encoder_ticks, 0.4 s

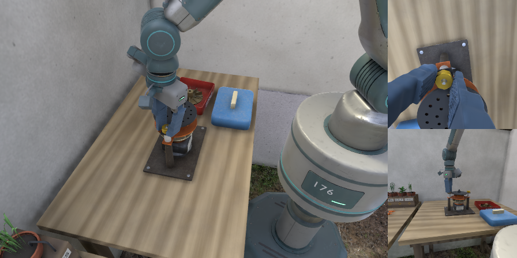R joints 54 27 105 -4 45 137, 339 -446 168, 0 -8 -100, -14 -99 8, 24. Torso joints 163. Base. Camera 711 -124 620, -61 -38 -69, -52 85 0
2662,2350,3239,2003,2563,3604,24,163,0,0,2048

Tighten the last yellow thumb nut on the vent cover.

2659,2356,3229,1985,2592,3911,0,163,0,0,2048
